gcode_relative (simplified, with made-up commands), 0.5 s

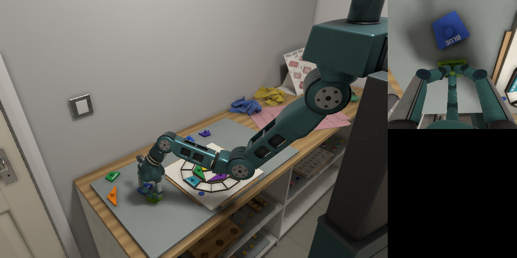R 417 405 41, 0 0 -100, -32 -95 0, 7, tips 0 -12 152, 10 6 152, -10 6 153. Base. Camera -357 595 785, 78 -37 -51, -45 -89 -4

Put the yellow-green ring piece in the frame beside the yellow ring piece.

G91 G1 X11.5 Y-22.5 Z34.5 A0.0 B0.0 C2.9 S0.0
